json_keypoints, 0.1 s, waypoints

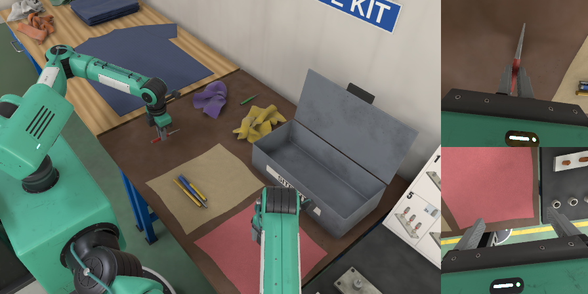R 426 -391 156, 0 0 -100, 0 -100 0, 110. L 487 246 56, 1 0 -100, -6 -100 0, 11. Base. Camera 49 -682 1012, 43 56 -71, 78 -62 -2
{"right": {"points": [426.2, -390.7, 275.9, 426.0, -325.5, 156.0, 426.0, -455.5, 155.8]}, "left": {"points": [486.3, 246.2, 175.9, 486.5, 231.1, 55.9, 488.2, 261.8, 56.0]}, "base": [0.0, 0.0, 0.000]}

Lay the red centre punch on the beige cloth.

{"right": {"points": [425.9, -391.2, 275.3, 425.8, -326.1, 155.3, 425.7, -456.1, 155.2]}, "left": {"points": [478.4, 188.9, 175.9, 474.3, 177.3, 55.9, 484.9, 200.1, 56.0]}, "base": [-0.3, -0.3, 0.000]}
